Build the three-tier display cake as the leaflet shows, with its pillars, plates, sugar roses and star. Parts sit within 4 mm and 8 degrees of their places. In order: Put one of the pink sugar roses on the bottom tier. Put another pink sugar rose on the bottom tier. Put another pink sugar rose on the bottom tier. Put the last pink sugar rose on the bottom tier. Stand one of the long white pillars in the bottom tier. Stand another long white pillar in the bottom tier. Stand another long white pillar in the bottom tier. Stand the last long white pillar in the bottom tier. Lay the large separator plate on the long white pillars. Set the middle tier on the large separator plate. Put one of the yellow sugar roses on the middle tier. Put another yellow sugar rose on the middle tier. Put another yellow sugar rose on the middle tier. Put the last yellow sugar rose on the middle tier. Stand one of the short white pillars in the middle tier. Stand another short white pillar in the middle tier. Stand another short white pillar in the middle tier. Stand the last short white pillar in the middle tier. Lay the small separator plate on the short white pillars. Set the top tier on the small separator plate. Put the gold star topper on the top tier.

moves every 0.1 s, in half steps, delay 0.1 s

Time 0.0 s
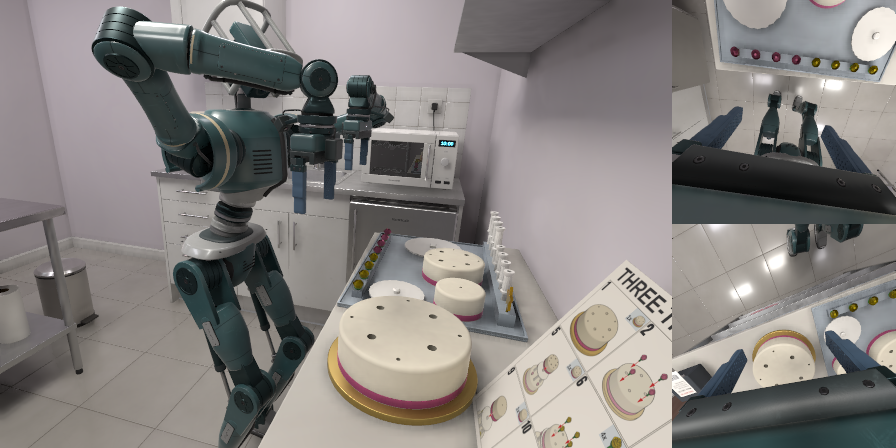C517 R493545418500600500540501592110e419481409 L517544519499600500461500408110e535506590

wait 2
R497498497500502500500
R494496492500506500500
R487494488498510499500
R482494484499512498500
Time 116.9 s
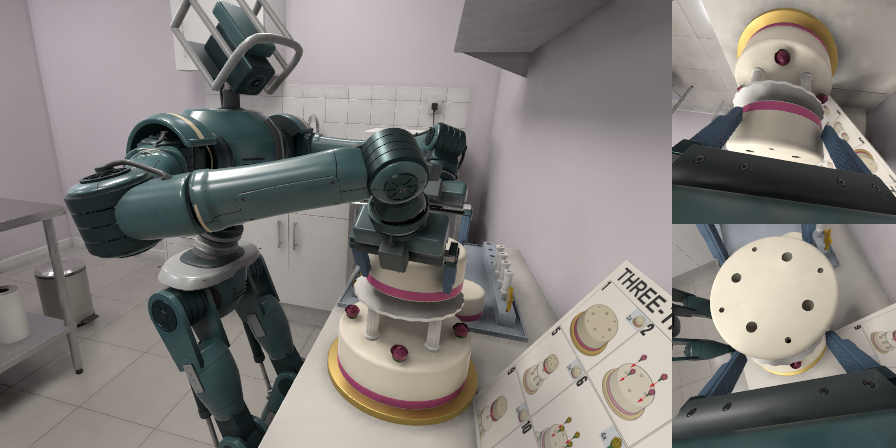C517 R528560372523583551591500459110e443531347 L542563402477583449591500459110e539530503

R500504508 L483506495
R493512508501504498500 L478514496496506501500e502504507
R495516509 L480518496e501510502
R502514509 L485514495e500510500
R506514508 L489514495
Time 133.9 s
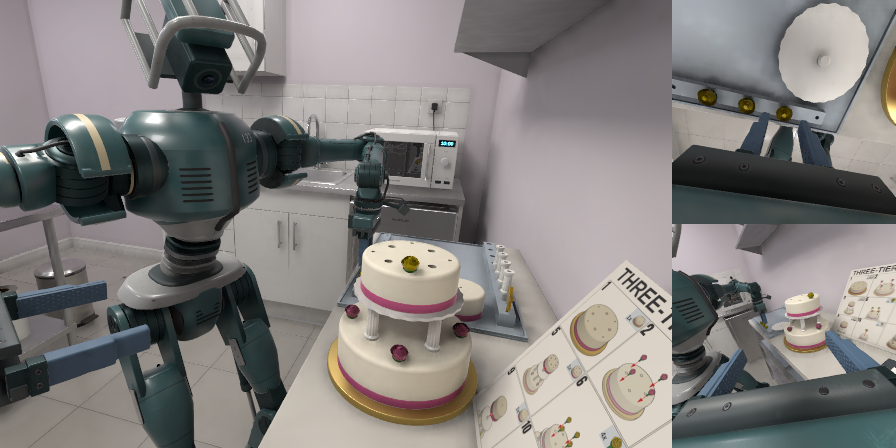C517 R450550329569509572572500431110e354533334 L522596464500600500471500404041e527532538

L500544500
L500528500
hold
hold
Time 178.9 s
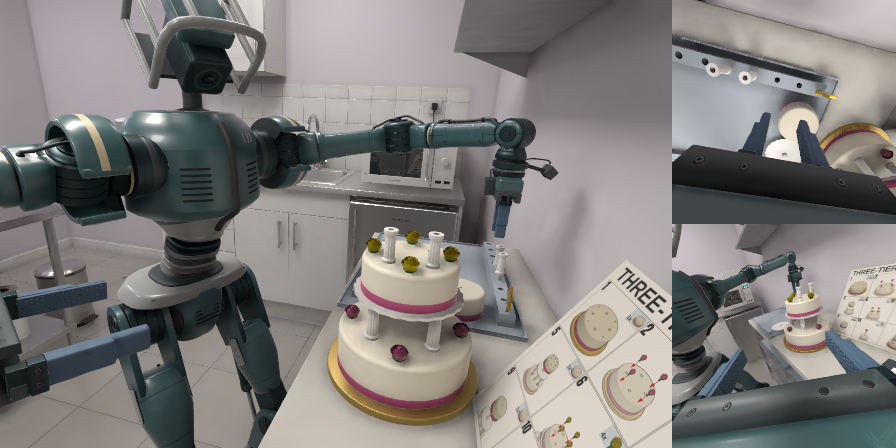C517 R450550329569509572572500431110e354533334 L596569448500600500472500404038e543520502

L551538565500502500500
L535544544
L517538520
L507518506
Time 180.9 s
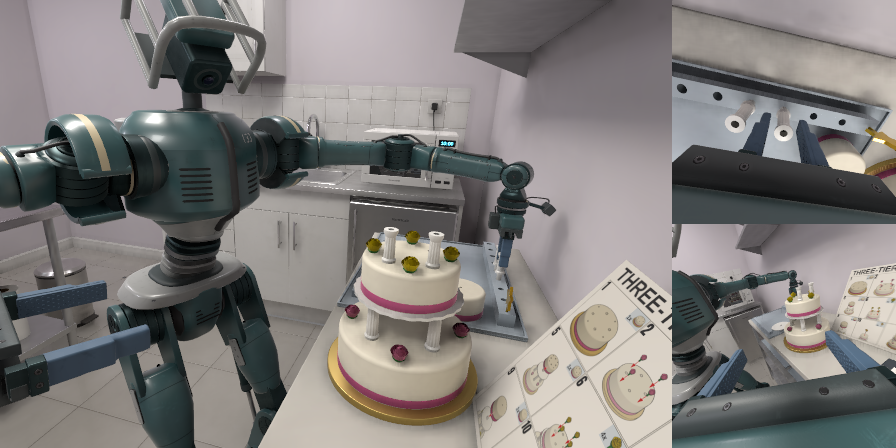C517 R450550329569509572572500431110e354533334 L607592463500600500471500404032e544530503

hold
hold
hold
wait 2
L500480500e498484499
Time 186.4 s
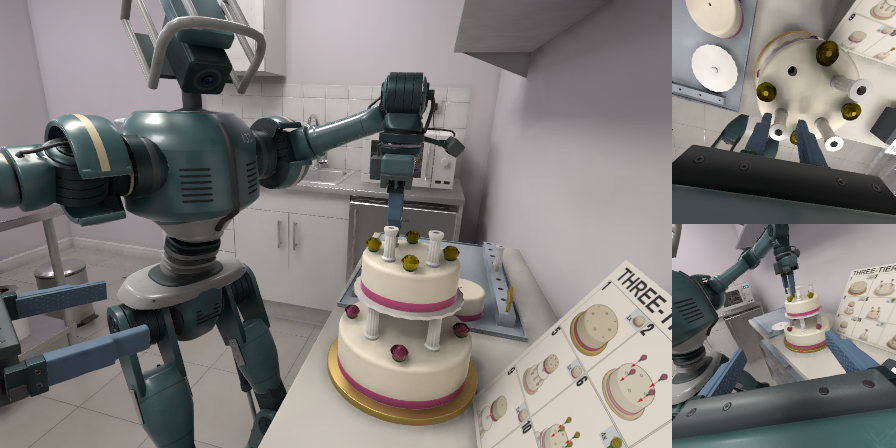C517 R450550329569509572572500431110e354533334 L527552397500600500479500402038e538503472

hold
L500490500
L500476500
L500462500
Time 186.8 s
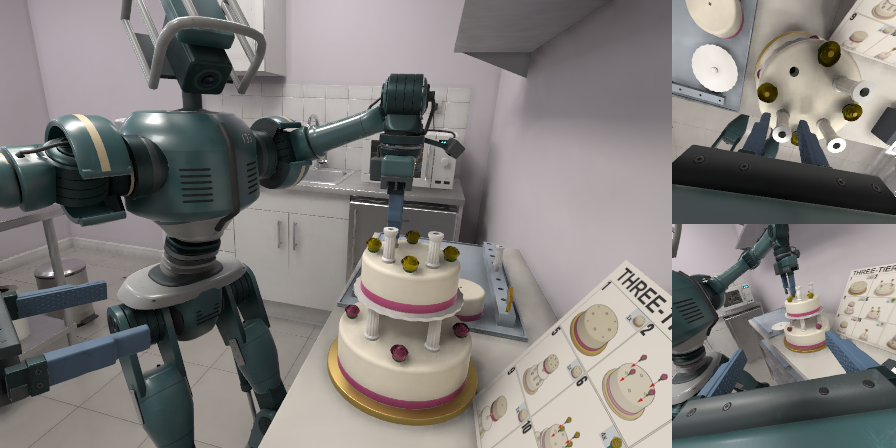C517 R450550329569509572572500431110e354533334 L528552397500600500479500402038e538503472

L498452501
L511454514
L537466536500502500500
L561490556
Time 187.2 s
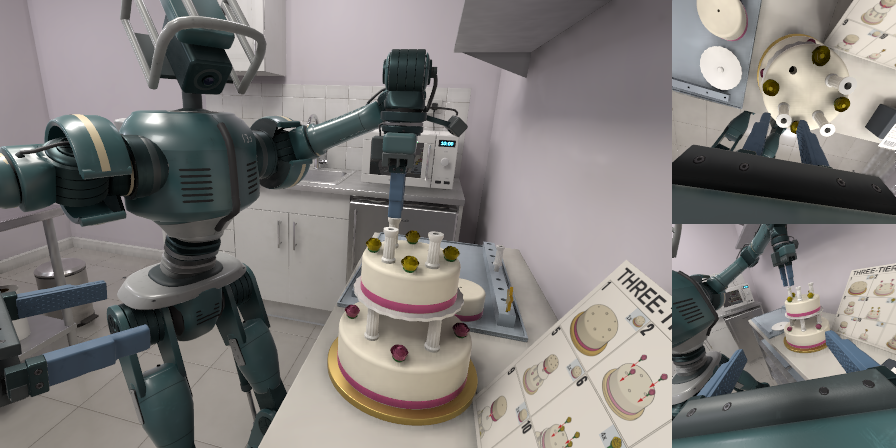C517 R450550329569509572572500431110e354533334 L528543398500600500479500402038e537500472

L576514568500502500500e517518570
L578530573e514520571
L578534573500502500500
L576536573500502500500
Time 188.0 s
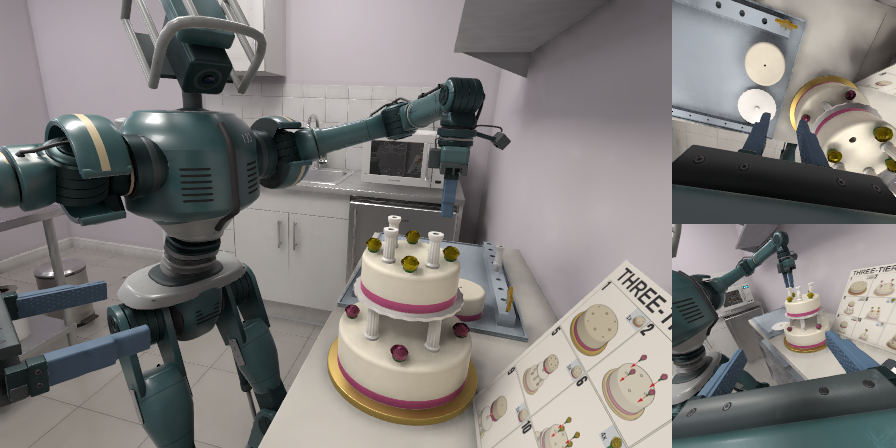C517 R450550329569509572572500431110e354533334 L559552427500600500476500403038e542510499

L578534573e496522543
L578536573500502500500e495522538
L576534573
L576534573501502498500
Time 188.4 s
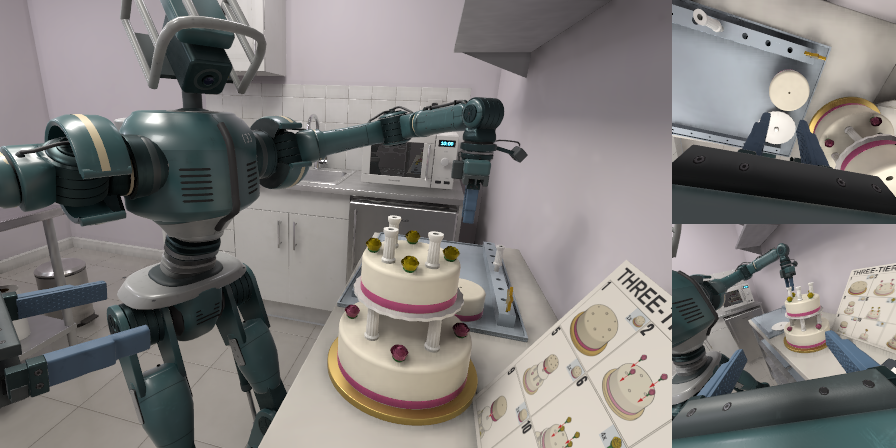C517 R450550329569509572572500431110e354533334 L576560443499600500475500403038e541515509

L578534573501504498500
L581534572
L579534571
L577534571500502500500e503506490
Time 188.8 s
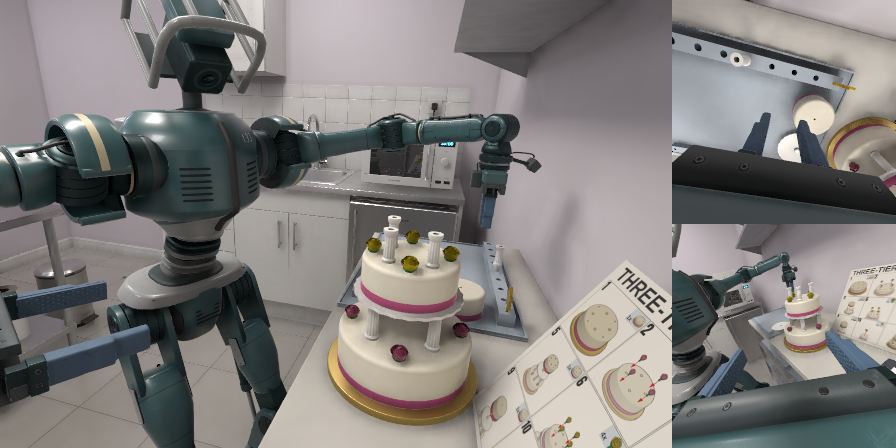C517 R450550329569509572572500431110e354533334 L593567459500600500472500404038e541519512

L578534573
L566536559501502498500
L543546538
L524538518
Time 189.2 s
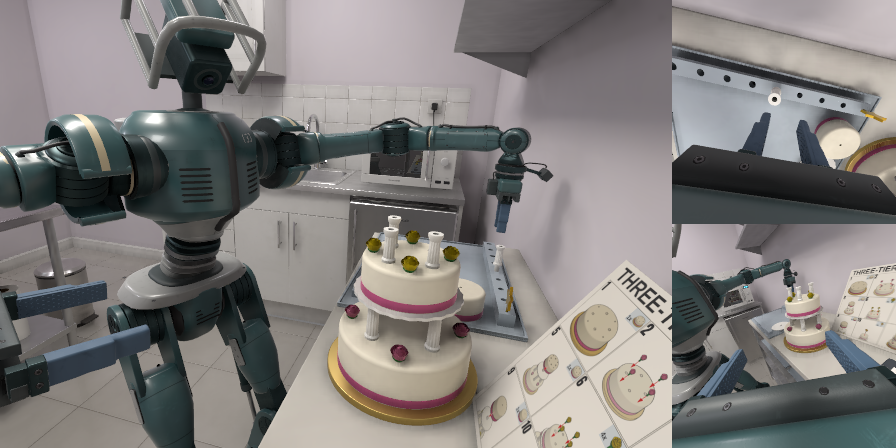C517 R450550329569509572572500431110e354533334 L608575474499600500471500404038e542521509

L510518507
hold
L499500498
hold
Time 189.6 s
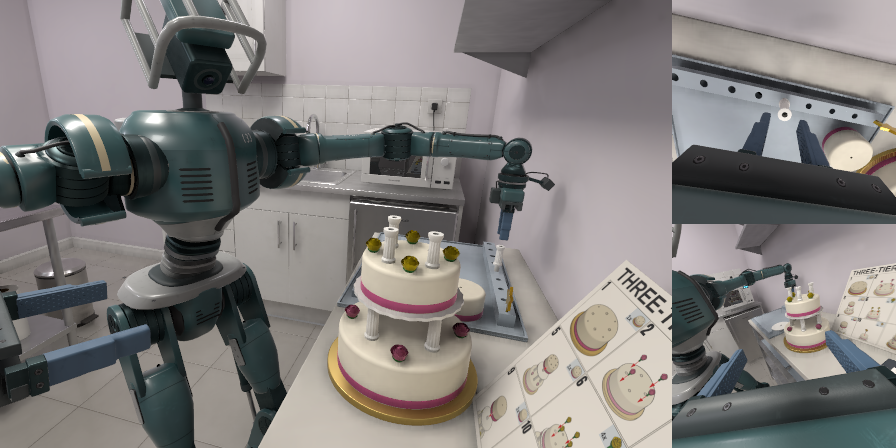C517 R450550329569509572572500431110e354533334 L611579476500600500471500404038e543524507

hold
L500520500
L500540500
L500546500
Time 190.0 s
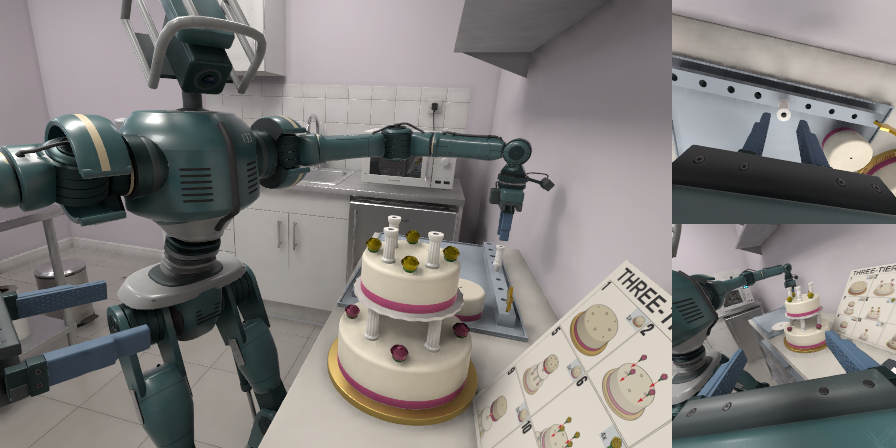C517 R450550329569509572572500431110e354533334 L611581476500600500471500404038e543524507

L502540499
L501536498
L500532500
L500518500
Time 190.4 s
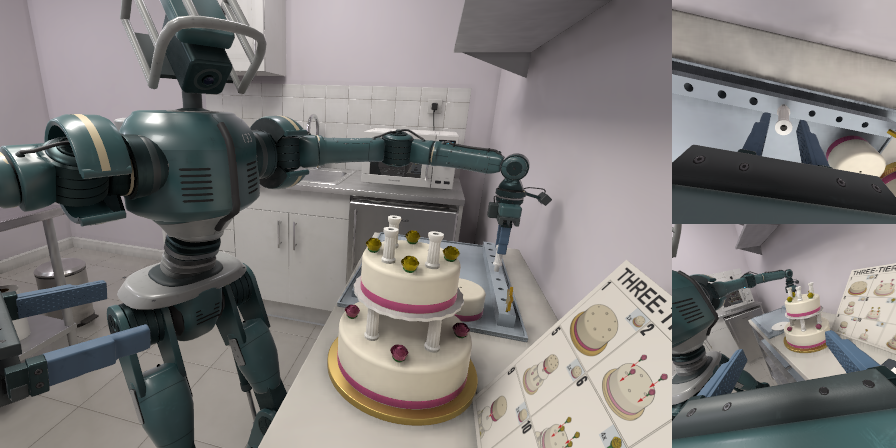C517 R450550329569509572572500431110e354533334 L611590476500600500471500404038e543528507

hold
hold
L500500500500500500477
hold
hold
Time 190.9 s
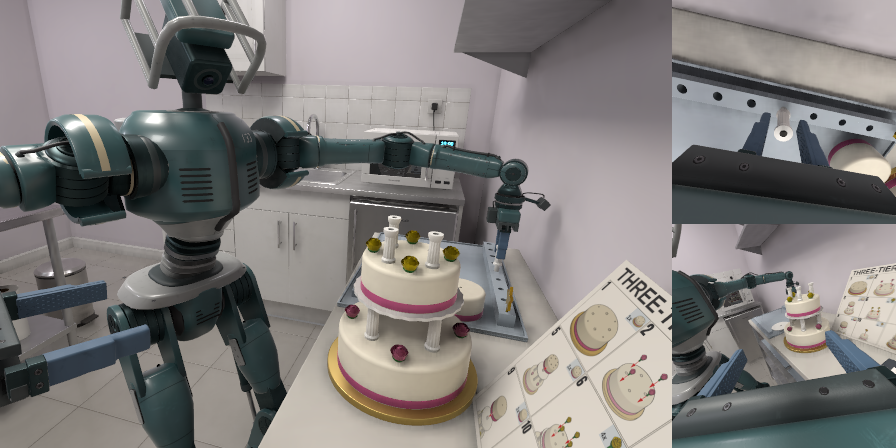C517 R450550329569509572572500431110e354533334 L611592476500600500471500404037e543529507

hold
hold
hold
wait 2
L500478500
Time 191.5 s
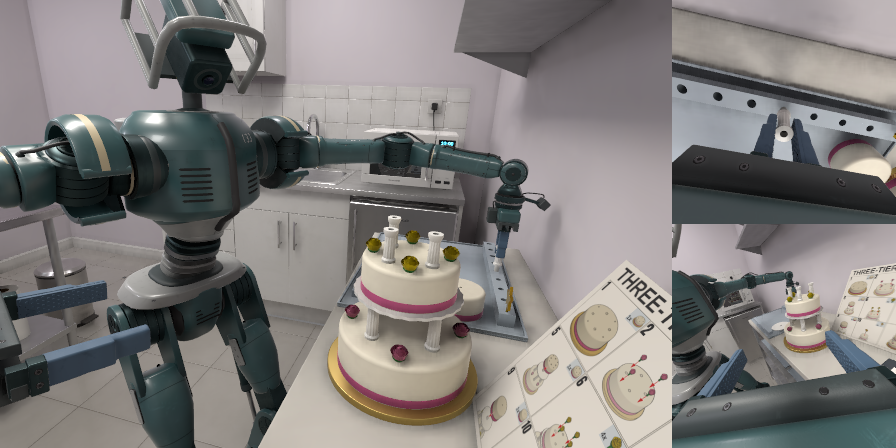C517 R450550329569509572572500431110e354533334 L611592476500600500471500404021e543529507

L500456500
L498440499
L495434496
L484430483e494466507
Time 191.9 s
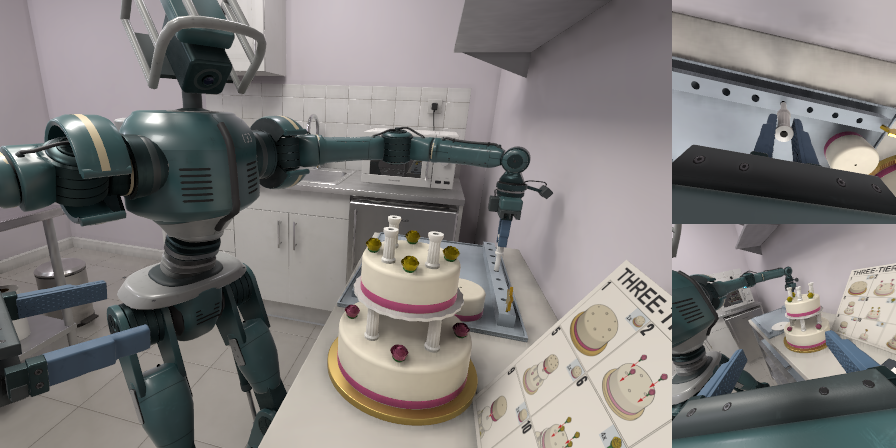C517 R450550329569509572572500431110e354533334 L611585476500600500471500404021e543526507

L469430464e493464508
L452438444500498500500e492470512
L441450430
L435456424499498502500
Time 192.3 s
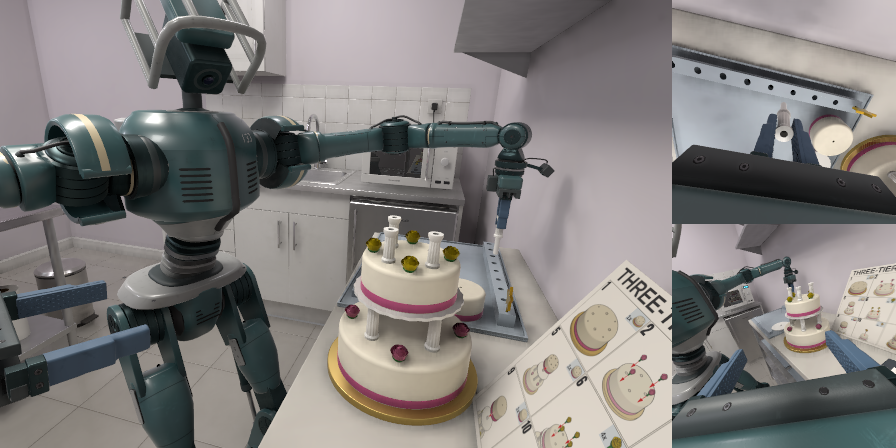C517 R450550329569509572572500431110e354533334 L604569467501600500472500404021e542520509

L436454420499498502500
L436454420
L435454422500498500500e501474477
L435456424e503472470
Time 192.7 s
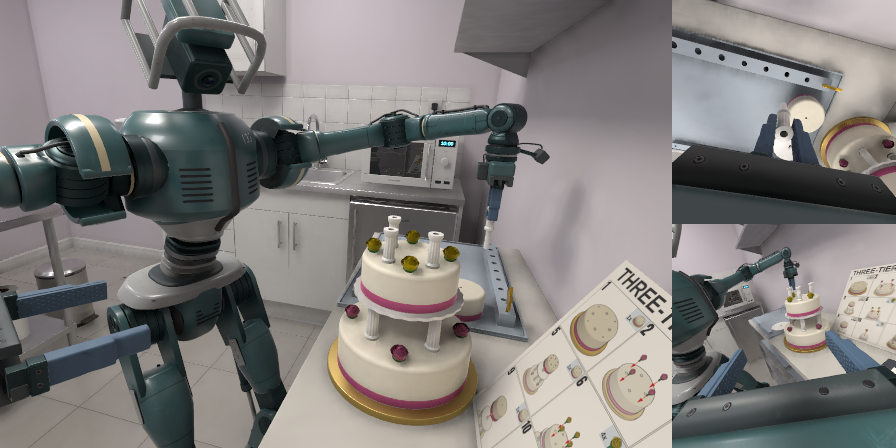C517 R450550329569509572572500431110e354533334 L590560450500600500473500404021e542516507

L435456422499498502500e503476463
L436456420499498502500e500472458
L435456422
L435454422500498500500
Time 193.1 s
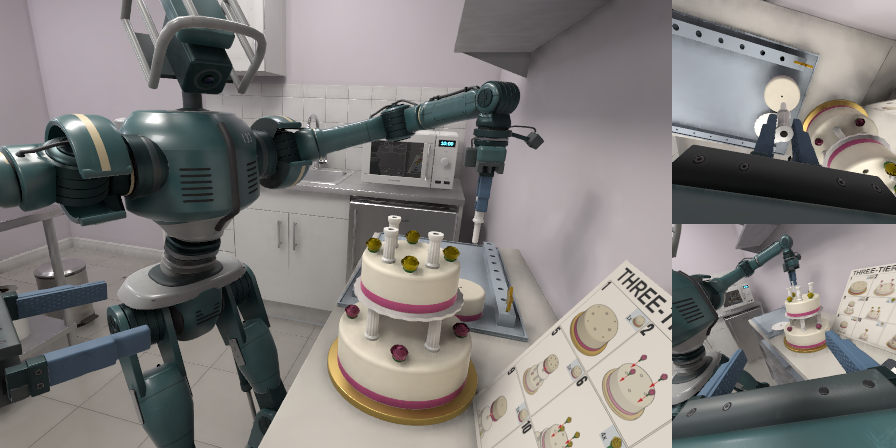C517 R450550329569509572572500431110e354533334 L577550434500600500475500403021e542510500

L435454422
L437456423500498500500
L437456423
L435458424500496500500e483466437
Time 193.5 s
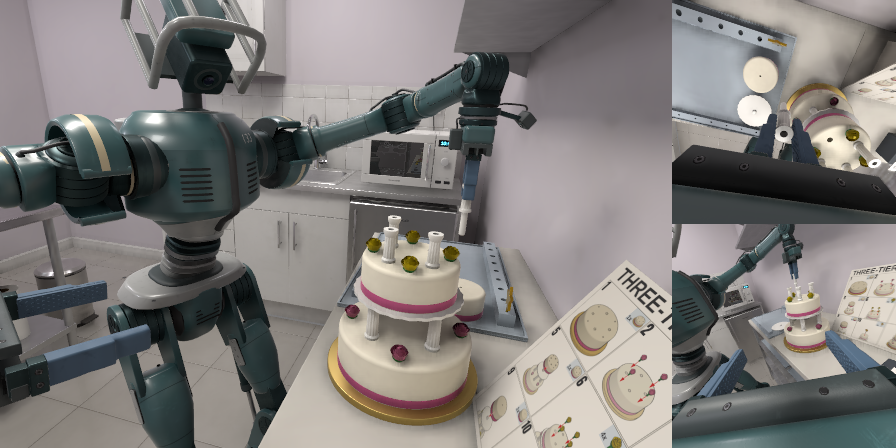C517 R450550329569509572572500431110e354533334 L563541417500600500476501403021e541504488

L434458422e479466431
L434464420e476472428
L437474423499498502500e475480430
L453500442
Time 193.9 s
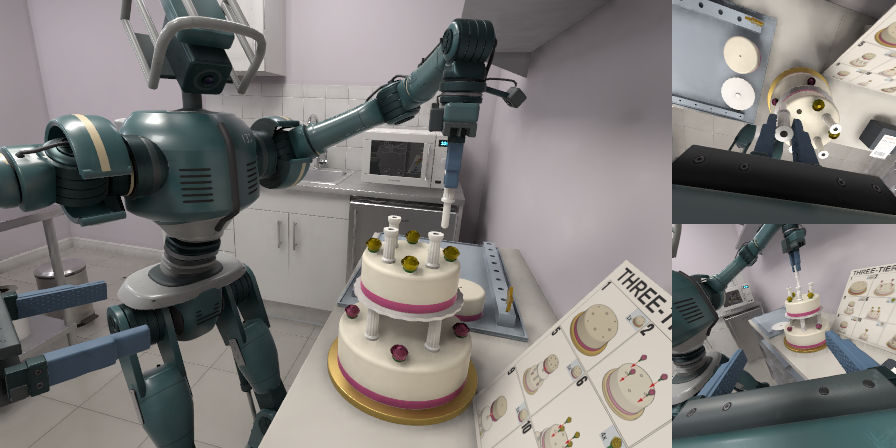C517 R450550329569509572572500431110e354533334 L549532401500600501478501402021e537498474

L471522464
L488522484498500499500
L497510495
hold
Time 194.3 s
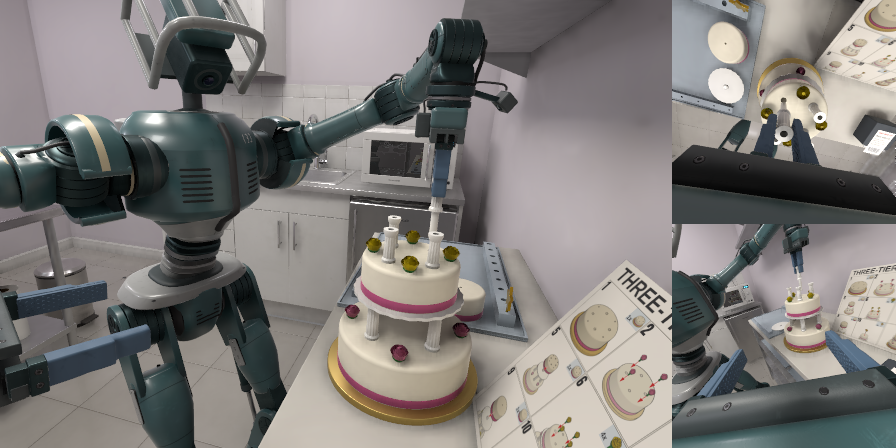C517 R450550329569509572572500431110e354533334 L543535394500600500479500402021e535498466

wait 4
L502500501
hold
hold
hold
L500510500
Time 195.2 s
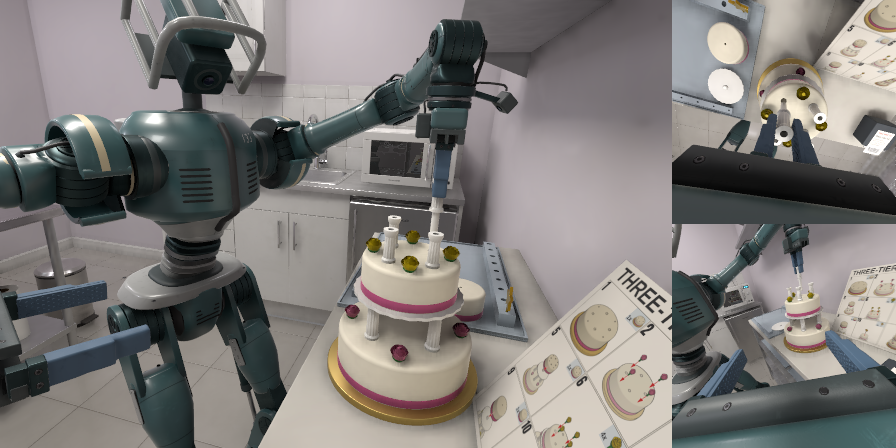C517 R450550329569509572572500431110e354533334 L544535394500600500479500402021e535498467

L500520500
L502524501
L500524500
L500522500
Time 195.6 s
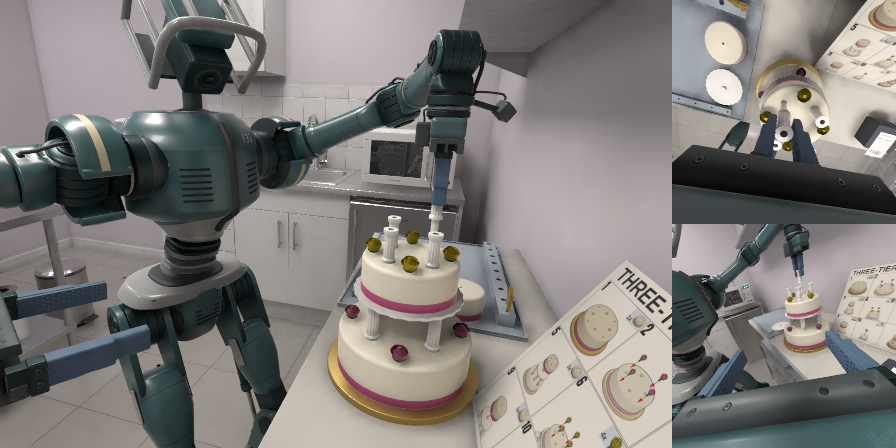C517 R450550329569509572572500431110e354533334 L544539394500600500479500402021e536499467

L500522500
L500532500
L500546500
L502552501e509516505
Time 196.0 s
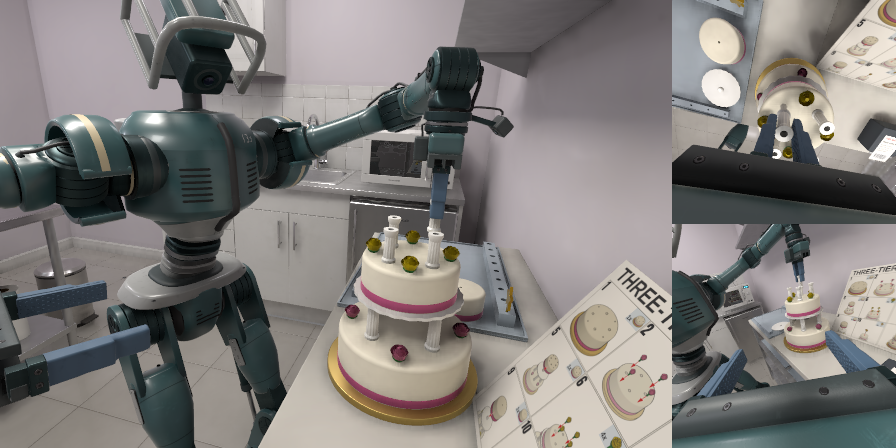C517 R450550329569509572572500431110e354533334 L544545394500600500479500402021e537502468

L501546498
L498528499
L500510500
hold
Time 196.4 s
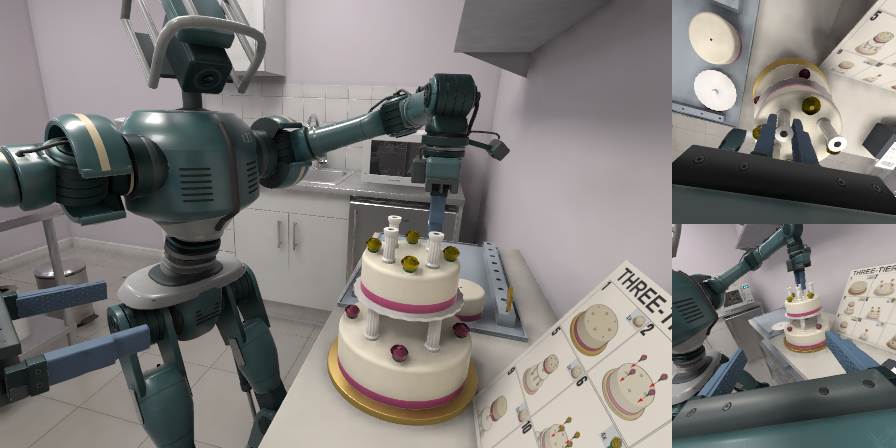C517 R450550329569509572572500431110e354533334 L544553394500600500479500402021e539505469

hold
hold
hold
L500504500500500500517
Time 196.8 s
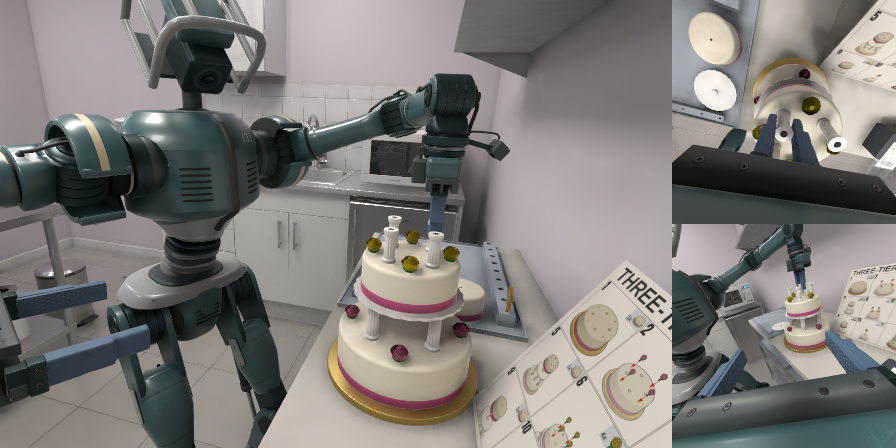C517 R450550329569509572572500431110e354533334 L544553394500600500479500402021e539505469

hold
hold
hold
L500494500
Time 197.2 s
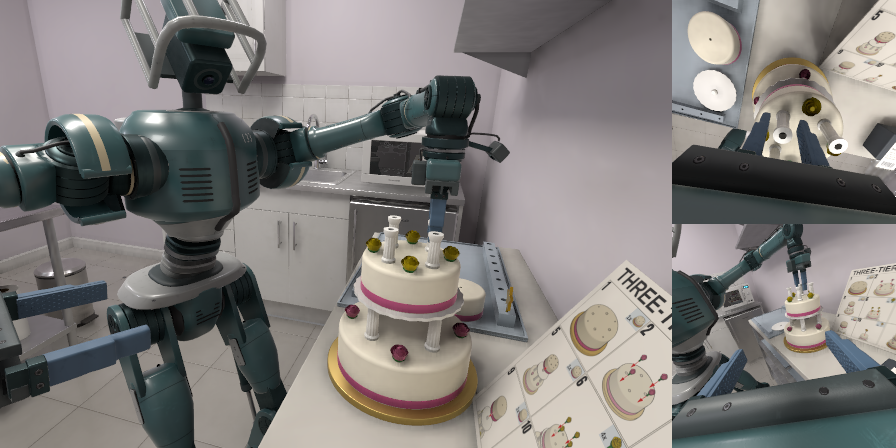C517 R450550329569509572572500431110e354533334 L544553394500600500479500402038e539505469

L500482500
L500468500
L500456500
L498450506
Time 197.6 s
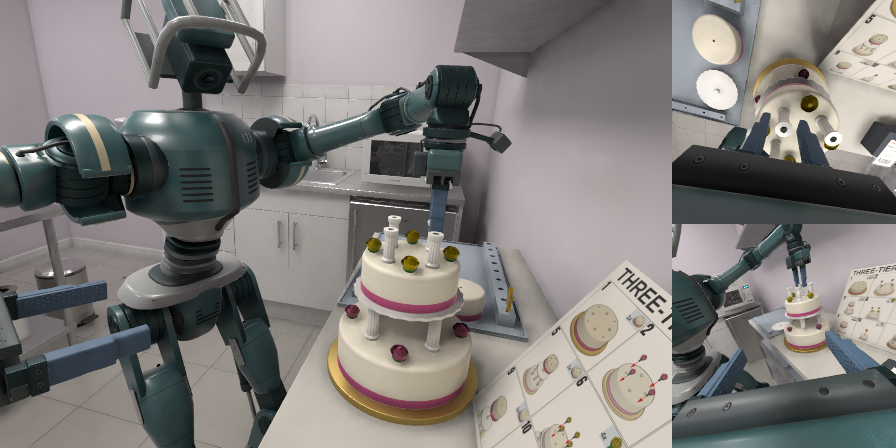C517 R450550329569509572572500431110e354533334 L544549394500600500479500402038e538504469

L497458530500502500500
L496472562
L496508584500504500500e515502582
L495542588
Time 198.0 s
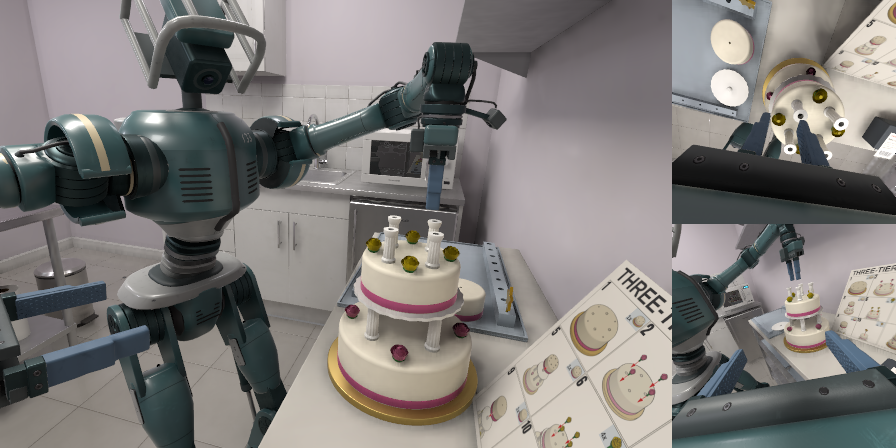C517 R450550329569509572572500431110e354533334 L543541403500600499478500403038e538501474

L496570582502504501500
L497582572
L497588568502502501500
L497588566500502500500
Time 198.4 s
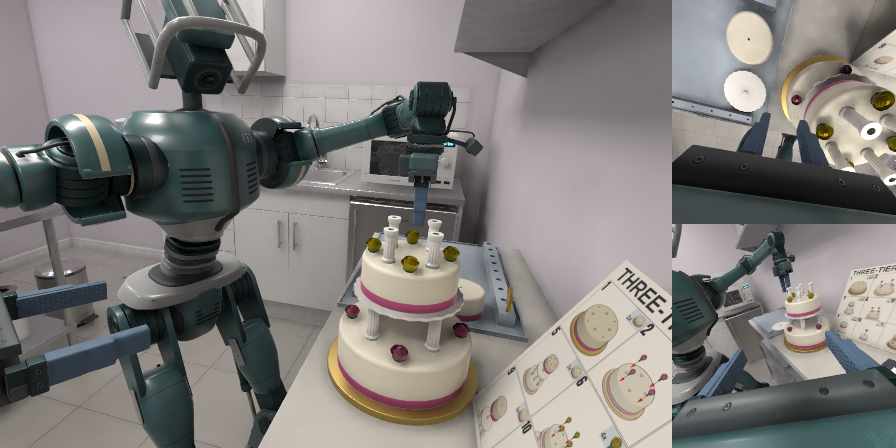C517 R450550329569509572572500431110e354533334 L542556420500600500475500403038e542507493

L497588566500504500500e498540570
L497588566e493536565
L496588563e491538560
L496588563499502502500e487540559
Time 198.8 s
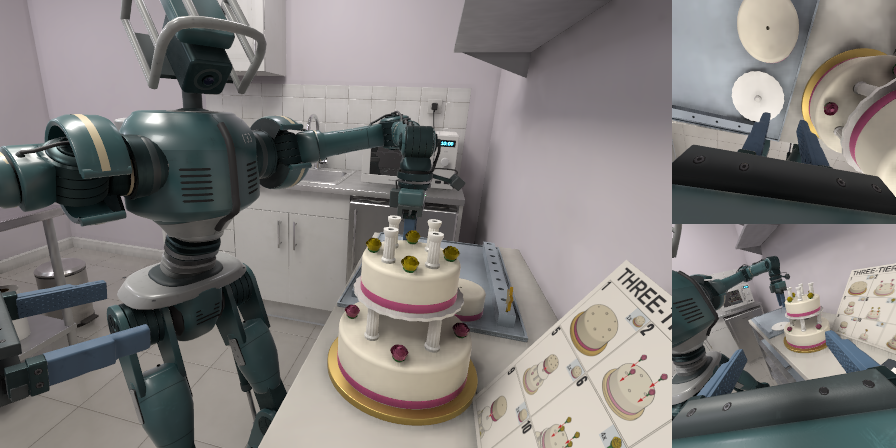C517 R450550329569509572572500431110e354533334 L542575434501600500473500404038e542516507

L498588564500504500500e483538558
L498588562500504500497e481536557
L498576543502502501497e488528532
L499562525
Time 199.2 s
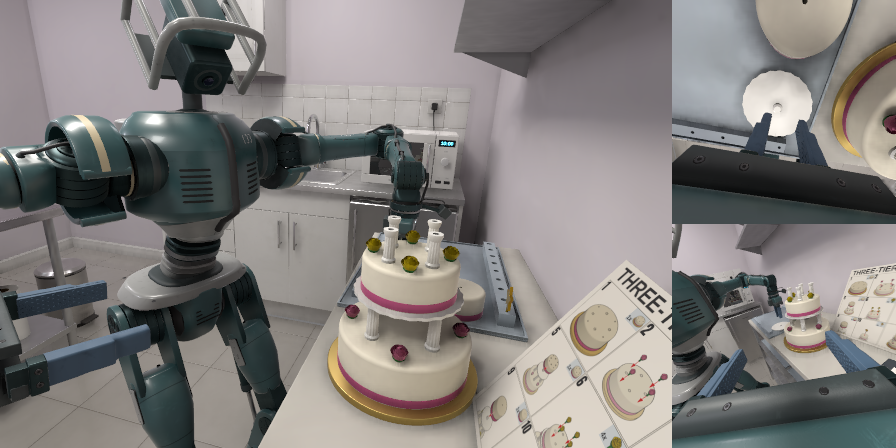C517 R450550329569509572572500431110e354533334 L541593447500600500471500404035e538525520

L500534508500500500500
hold
L500500500
L500500500
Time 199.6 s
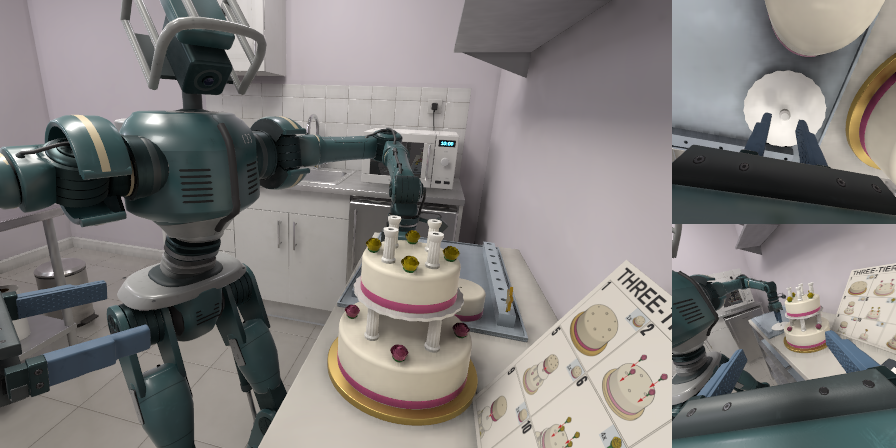C517 R450550329569509572572500431110e354533334 L541600449500600500471500404035e538527522

L500502500
L499514498
L499528498
L501534498
L500532500
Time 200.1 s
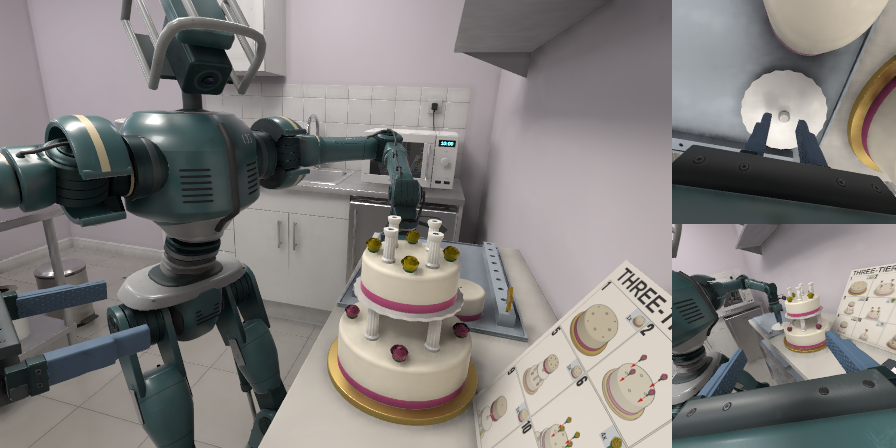C517 R450550329569509572572500431110e354533334 L540602448500600500471500404035e538528521

L500518500
L498508499
hold
L500500500500500500475
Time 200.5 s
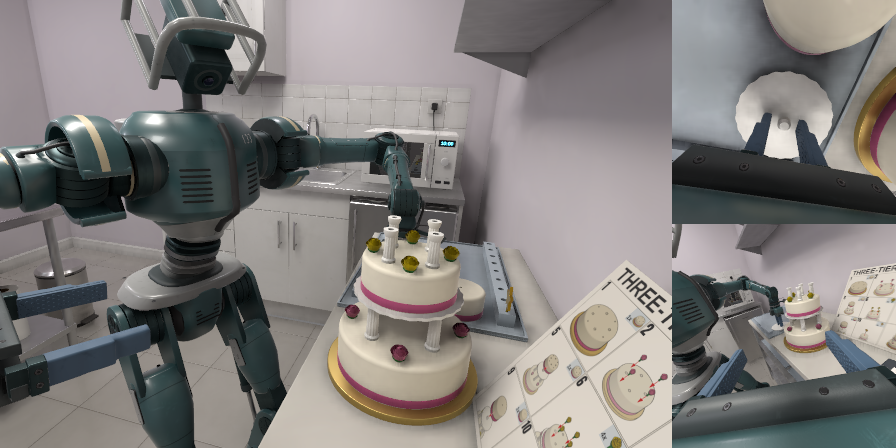C517 R450550329569509572572500431110e354533334 L540607448500600500471500404035e539530520

hold
hold
hold
hold
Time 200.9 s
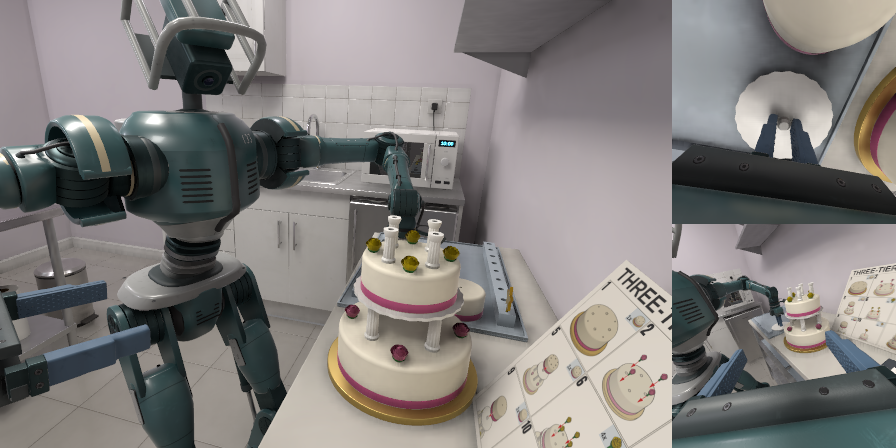C517 R450550329569509572572500431110e354533334 L540607448500600500471500404018e539530520

hold
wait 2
L500478500
L500454500
L498436499
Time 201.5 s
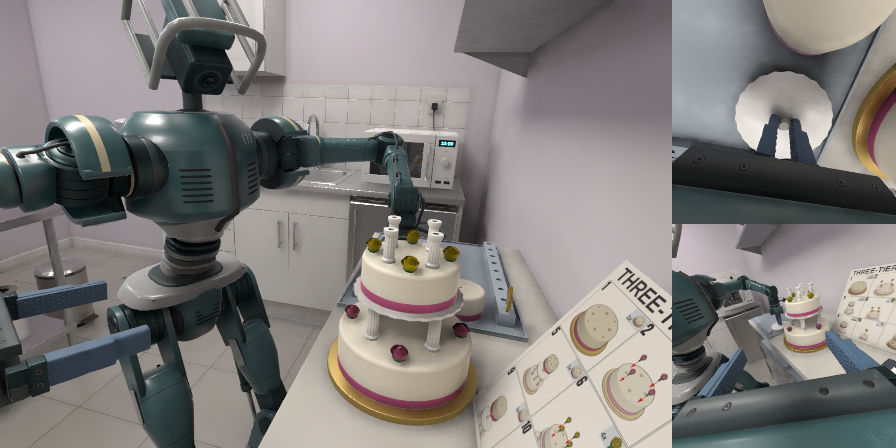C517 R450550329569509572572500431110e354533334 L540604448500600500471500404017e538529521

L499428498
L499418489e499468496
L498412479
L496408463500498500500
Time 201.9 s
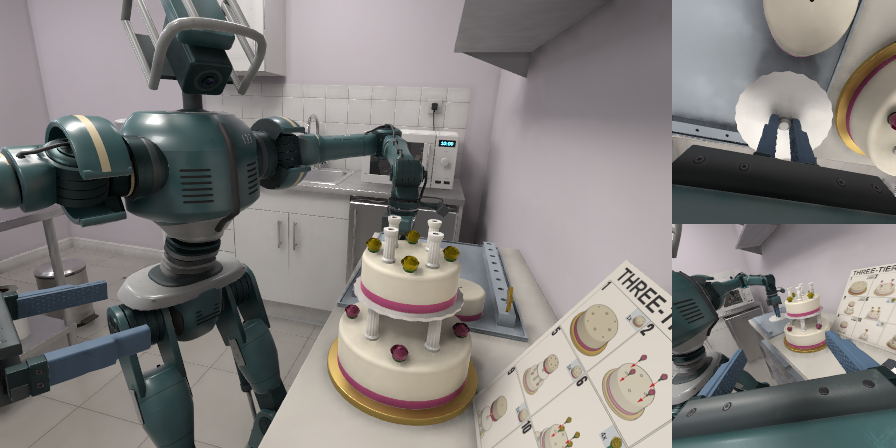C517 R450550329569509572572500431110e354533334 L540588447500600500471500404017e538525522

L495406453500496500500
L496404449
L495404446500498500500
L496404444500498500500
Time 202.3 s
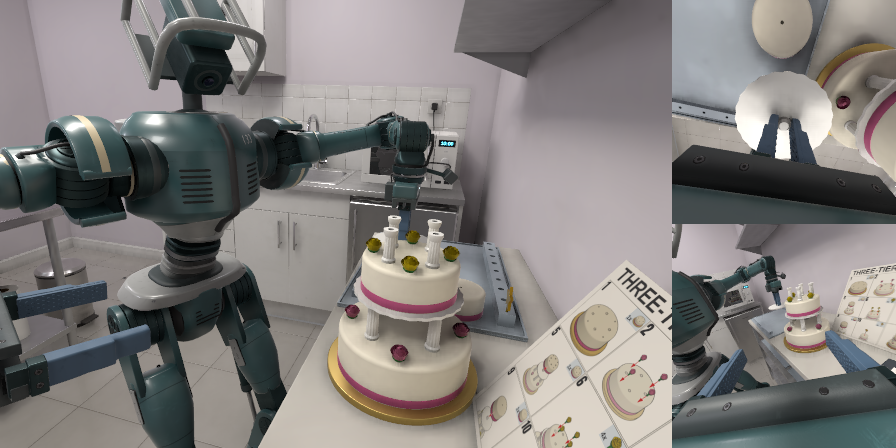C517 R450550329569509572572500431110e354534334 L540568437500600500473500404017e540517514

L496406444500496500500e504448438
L496408444500496500500e500450437
L495410438500496500500e495450432
L494428427500496500500e492456421
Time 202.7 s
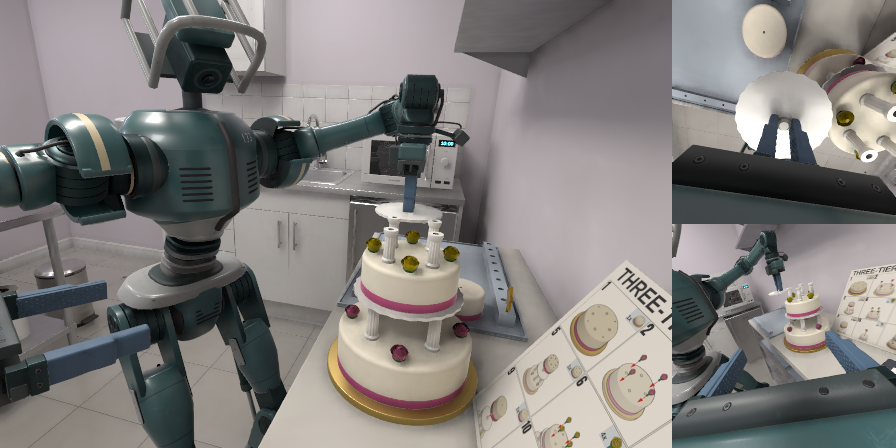C517 R450550329569509572572500431110e354533334 L539548425500600500475500403017e541507501

L493446417500496500500
L496476424
L497498439498498499500
L498506466498498499500
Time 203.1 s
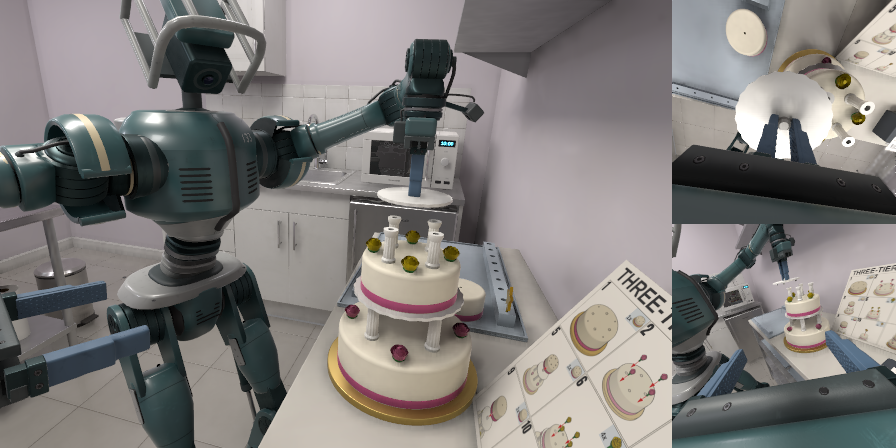C517 R450550329569509572572500431110e354533334 L537539409499600501478500403017e539500484

hold
L501500498
hold
L501500496
L496500480
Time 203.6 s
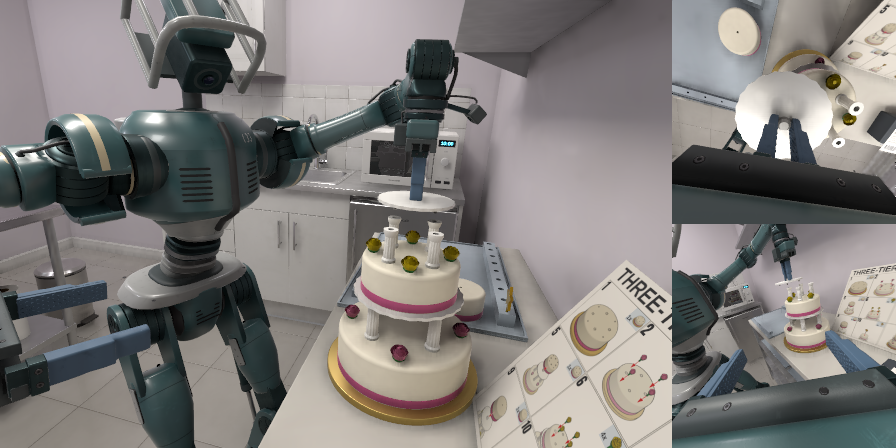C517 R450550329569509572572500431110e354533334 L537540406500600500479500402017e539500480

L491500460
L489500445
L489500440
L489502445
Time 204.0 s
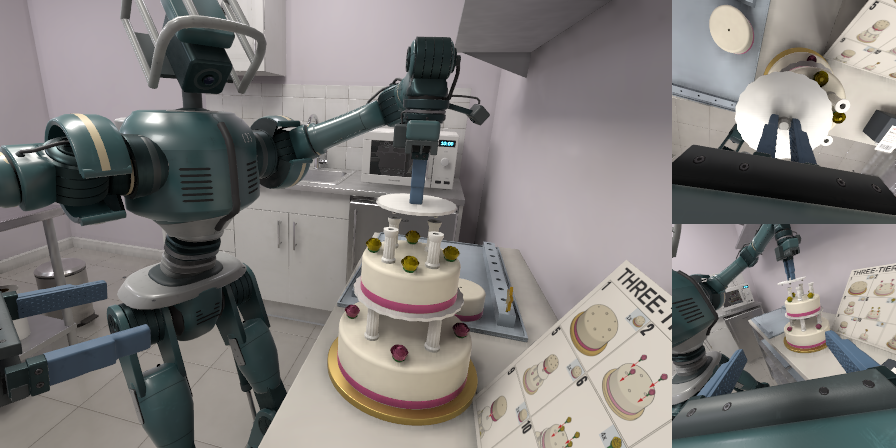C517 R450550329569509572572500431110e354533334 L536540399500600500479500402017e537499472

L491504453500500500500e483494453
L495506469
L497508482
L500514494
